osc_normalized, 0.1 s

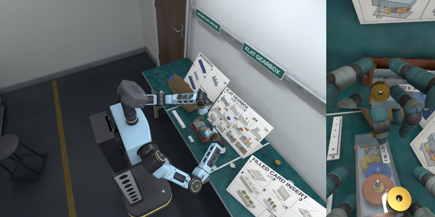R 533 -52 87, 14 81 -58, 99 -17 0, 72, tips 18 -44 131, 19 44 131, -19 33 132, -19 -35 132. L 566 50 98, 14 0 -99, 2 -100 0, 17, tips 19 17 131, 19 -16 131, -19 -19 132, -19 19 131. Base. Camera -24 -658 1259, 24 60 -76, 91 -42 -4

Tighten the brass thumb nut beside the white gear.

[0.000, 0.000, 0.000, 0.000, 0.000, 0.000, -0.28, 0.000, 0.000, 0.000, 0.000, 0.000, 0.000, 0.000, 0.000, 0.000, 0.000, 0.000, 0.000, -0.011, -0.023, 0.000, 0.001, 0.001, -0.319, 0.79, 0.000, -0.006, -0.006, 0.000, 0.021, -0.013, 0.000, 0.029, -0.011, 0.000, -0.016, -0.011, 0.000, 0.000, 0.000]
